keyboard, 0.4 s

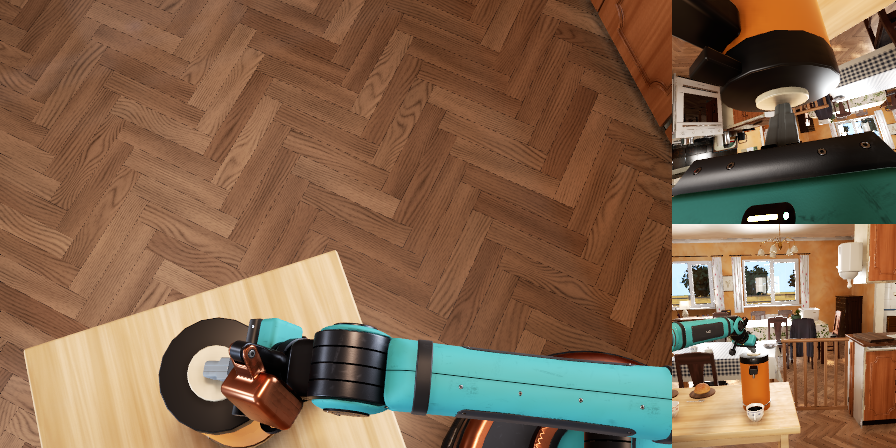R -158 933 157, -74 66 11, -15 0 -99, 0. Camera 2037, -1 94 35, 100 1 0

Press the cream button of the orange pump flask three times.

> d21 r67 s2 z40
